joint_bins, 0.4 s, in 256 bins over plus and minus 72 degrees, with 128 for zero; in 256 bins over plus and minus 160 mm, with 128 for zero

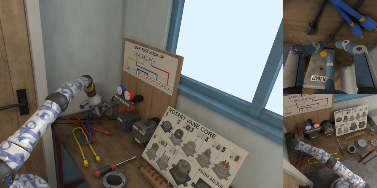R joints -23 64 19 36 -33 70 -17, 708 278 850, 33 -10 -94, 57 82 11, 32, tips 0 -24 147, 21 12 147, -21 12 147. Torso joints 417. Base. Camera -35 -638 1536, 72 56 -41, 65 -75 10

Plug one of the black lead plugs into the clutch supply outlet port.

128 129 128 126 128 129 128 58 128 128 128 128 128 128 128 128 128 128 128 128 128
